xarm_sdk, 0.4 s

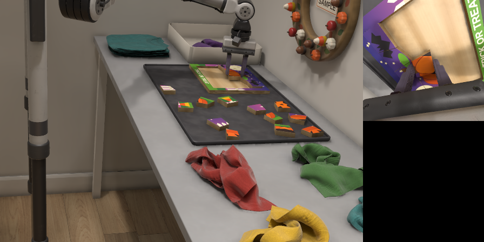R 808 206 39, 0 0 -100, -95 30 0, 41. Base. Camera 53 -1532 663, 29 87 -41, 96 -27 11
arm.set_servo_cartesian([807.8, 206.0, 38.9, 179.9, 0.1, -107.3])
arm.set_gripper_position(320)
base.move(0.0, 0.0, 0.0)

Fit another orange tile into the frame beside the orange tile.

arm.set_servo_cartesian([808.4, 206.2, 40.0, 180.0, 0.0, -107.4])
arm.set_gripper_position(436)
base.move(0.1, 0.0, 0.0)
